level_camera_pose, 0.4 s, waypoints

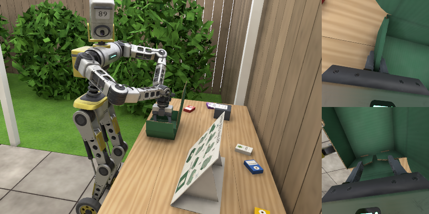R 39 662 1281, 1 100 0, 98 -1 -19, 72. L 92 721 1514, 45 89 -10, -20 -1 -98, 10. Base. Camera 749, 2 39 92, 100 -5 0
R510666570501600500598499481072 L523680629545589490480499402010 B500500500

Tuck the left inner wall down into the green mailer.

R510668570500600500598500480073 L523685629544589491480499402009
